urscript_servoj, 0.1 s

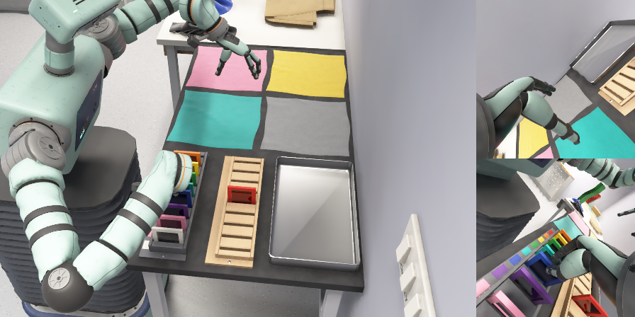R joints 56 72 -28 130 134 -85 -8, 384 -152 86, -3 4 -100, -12 99 4, 0, tips 12 32 104, 17 45 105, 1 44 104. L joints 109 69 -57 122 117 -116 116, 500 137 233, 0 0 -100, -100 0 0, 81, tips 13 10 103, 18 -89 104, 3 -90 105. Torso joints 137. Base. Camera 628 -935 973, -8 71 -70, 99 11 0
servoj([0.9697, 1.2645, -0.4882, 2.2639, 2.3416, -1.4845, -0.1338]) # right
rq_move(255) # right
set_thumb([0.012, 0.032, 0.104]) # right
set_index([0.017, 0.045, 0.105]) # right
set_middle([0.001, 0.044, 0.104]) # right
servoj([1.8944, 1.2062, -1.0013, 2.1364, 2.0459, -2.0277, 2.0206]) # left
rq_move(0) # left
set_thumb([0.013, 0.010, 0.103]) # left
set_index([0.018, -0.089, 0.104]) # left
set_middle([0.003, -0.090, 0.105]) # left
set_torso([0.137])
set_base([0.000, 0.000, 0.0000])

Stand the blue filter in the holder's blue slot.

servoj([0.9568, 1.2611, -0.4896, 2.2642, 2.3285, -1.4797, -0.1417]) # right
set_thumb([0.012, 0.063, 0.088]) # right
set_index([0.016, 0.025, 0.094]) # right
set_middle([0.005, 0.033, 0.098]) # right
set_base([0.000, 0.000, 0.0002])
